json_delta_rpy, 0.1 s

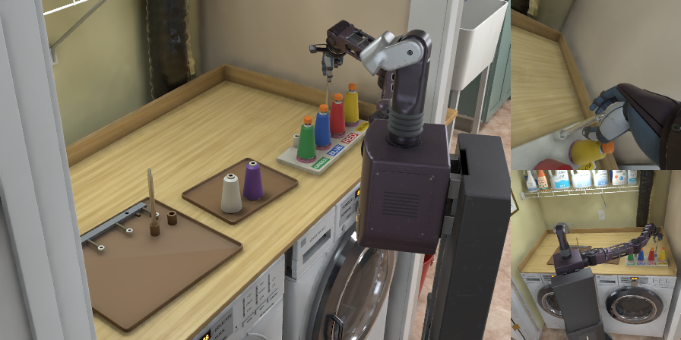R 261 -784 185, 1 -6 -100, 24 -97 6, 29, tips 12 18 105, 20 60 105, 5 60 105, -9 34 54, -18 32 48. Base. Camera 107 1213 1054, 16 -84 -52, -98 -19 0

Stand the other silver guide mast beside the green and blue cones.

{"arm": {"position": {"x": -0.5, "y": 0.1, "z": 6.2}, "grip": 0.35}}
